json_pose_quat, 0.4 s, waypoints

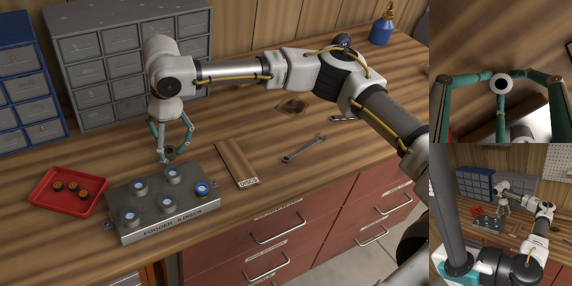R 651 23 13, 0 0 -100, -96 -27 0, 36, tips 0 -23 199, 22 13 199, -22 13 200. Camera 64 313 725, 56 -42 -72, -57 -82 4
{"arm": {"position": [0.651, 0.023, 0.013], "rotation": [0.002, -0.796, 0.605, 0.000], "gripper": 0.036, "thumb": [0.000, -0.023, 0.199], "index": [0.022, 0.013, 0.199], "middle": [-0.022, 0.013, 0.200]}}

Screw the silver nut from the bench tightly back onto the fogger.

{"arm": {"position": [0.651, 0.022, 0.018], "gripper": 0.020, "thumb": [0.000, -0.004, 0.193], "index": [-0.001, 0.000, 0.191], "middle": [0.001, 0.000, 0.191]}}
